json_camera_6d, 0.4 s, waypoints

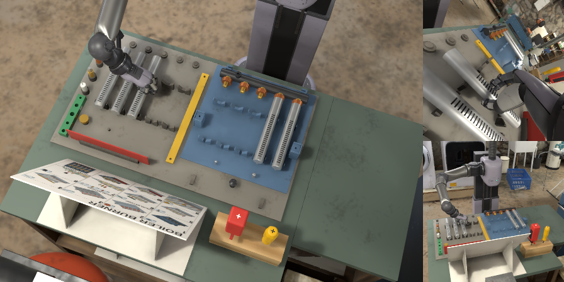R -194 -156 1460, -3 39 92, 94 32 -11, 22, tips 12 22 104, 20 56 105, 5 56 105, -8 34 51. Base. Camera 1344, 3 -39 -92
{"arm": {"position": [-0.194, -0.156, 1.460], "rotation": [0.335, -0.864, 0.375, 0.942, 0.319, -0.106], "gripper": 0.022, "thumb": [0.012, 0.022, 0.104], "index": [0.020, 0.056, 0.105], "middle": [0.005, 0.056, 0.105], "ring": [-0.008, 0.034, 0.051]}, "base": [0.000, 0.000, 0.000]}

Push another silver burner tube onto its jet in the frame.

{"arm": {"position": [-0.155, -0.157, 1.413], "rotation": [0.336, -0.864, 0.376, 0.942, 0.320, -0.106], "gripper": 0.007, "thumb": [0.014, 0.043, 0.097], "index": [0.018, 0.043, 0.101], "middle": [0.004, 0.047, 0.101], "ring": [-0.008, 0.034, 0.048]}, "base": [0.000, 0.000, 0.000]}
